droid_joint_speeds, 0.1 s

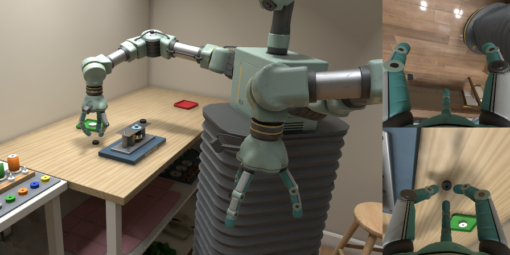R joints 102 44 -119 82 -103 85 -121, 560 -329 51, 0 -1 -100, 65 -76 1, 35, tips 0 -26 146, 22 12 147, -22 13 147. L joints 15 112 -14 132 -100 93 -84, 281 428 175, 0 0 -100, 0 -100 0, 142, tips 0 82 147, 71 -41 147, -71 -41 147. Torso joints 304. Base. Camera 599 954 555, -29 -89 -35, -96 29 6

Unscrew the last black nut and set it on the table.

[0.40, 0.30, 0.02, 0.72, -0.13, 0.30, 0.92, 0.75, 0.000, 0.000, 0.000, 0.000, 0.000, 0.000, 0.000, 0.000, 0.000, -0.01, 0.00, 0.01, 0.00, 0.00, 0.00, 0.00, 0.00, 0.000, 0.000, 0.000, 0.000, 0.000, 0.000, 0.000, 0.000, 0.000, 0.000, 0.000, 0.000, 0.00]
